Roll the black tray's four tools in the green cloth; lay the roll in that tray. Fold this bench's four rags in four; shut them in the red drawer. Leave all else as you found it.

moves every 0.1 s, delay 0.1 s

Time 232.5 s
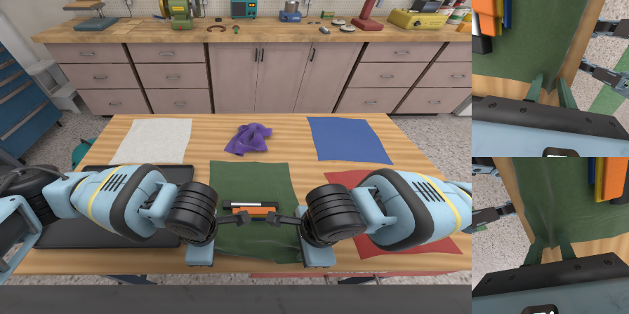C548 R540624280500600500501500600030e617569279 L484624282500600500499500400030e408575291 E500549

R500502500500500500492 L500503500500500500494
R500503500
L500502501500500500493
L500503500
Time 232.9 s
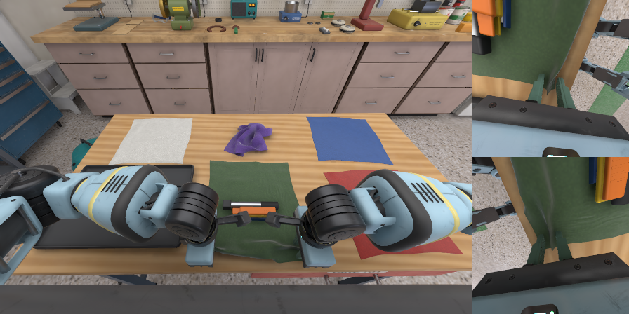C548 R540624280500600500501500600022e617569279 L484625283500600500499500400022e408575291 E500549

R500502501500500500495 L500502500499500500495
hold
R500502502
L500502500
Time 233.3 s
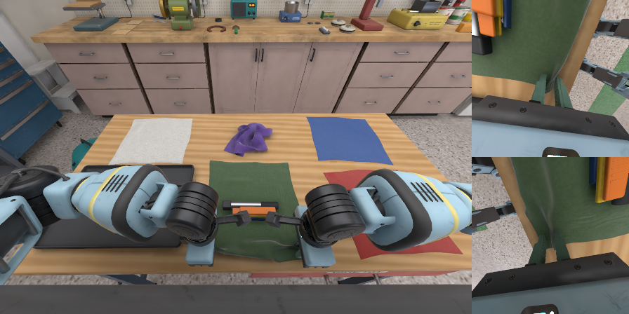C548 R540624280500600500501500600018e617569279 L484624283500600500499500400017e408575291 E500549

R501502501500500499493 L500502500500500500493
R501502501
L500502500
hold
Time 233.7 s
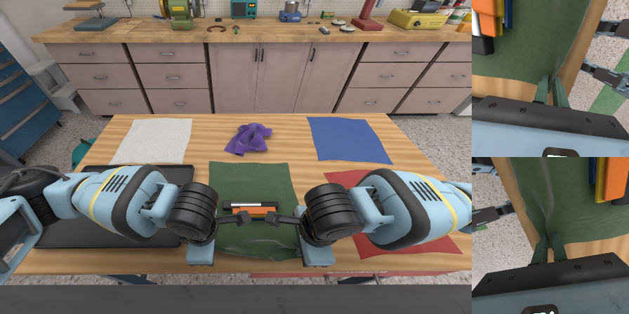C548 R540624280500600500501500600012e617569279 L484624283500600500500500400011e408575291 E500549

R500502501500500500494 L500502500499500500494
R500502502500500500494 L500502501499500500494
hold
hold
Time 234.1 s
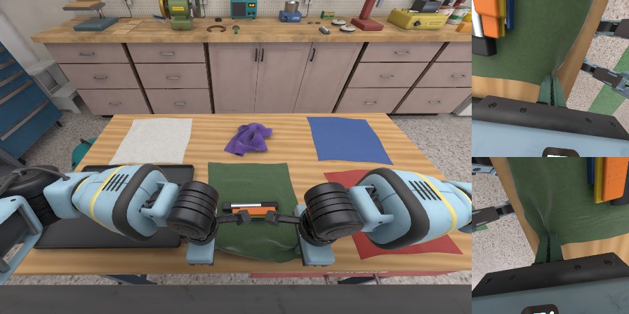C548 R540624280500600500501500600003e617569279 L484624283500600500500500400003e408575291 E500549

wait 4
R500498502 L500498501
R500494503 L500494502
R500489504499500500500 L500489503499500500500
R500486504 L500486503498500500500
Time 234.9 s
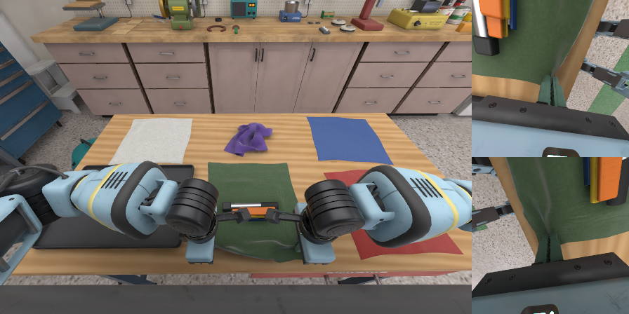C548 R540622281500600499501501600003e617568280 L484622283500600499500499400003e408574292 E500549

R500485505498500500500 L500485505498500500500
R499485506497500500500 L500485506497500500500
R499486507497500500500 L501486507497500500500
R500486508496500501500 L500487507496500500500
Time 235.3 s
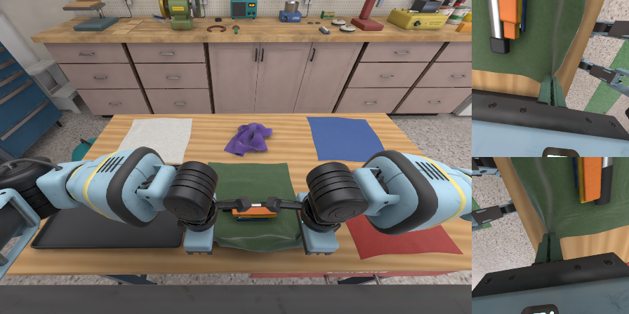C548 R539615284500600496501504600003e616564281 L484616286500600495500495400003e408571293 E500549

R501487510494500501500 L500487509495500500500
R500487511493500500500 L500487511494500500500
R500488512493500500500 L500488513493501500500
R500489513492500500500 L500490514492500500500
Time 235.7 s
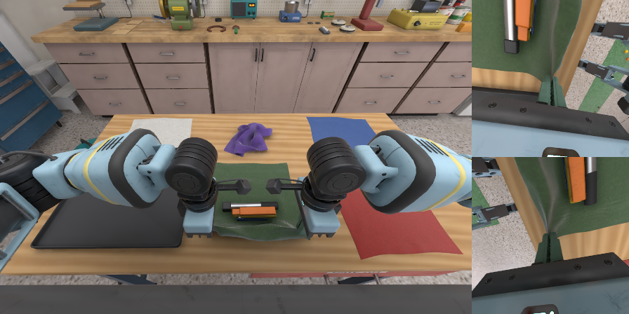C548 R539610288500599486500514599003e616561283 L484610290500599486499486401003e408568294 E500549

R500491514492500500500 L500491514492500500500
R500493515492500500500 L500493514492500500500
R500495515493500500500 L500495515492500500500e504489505
R500496516493500500500 L500496516493500500500e504484506
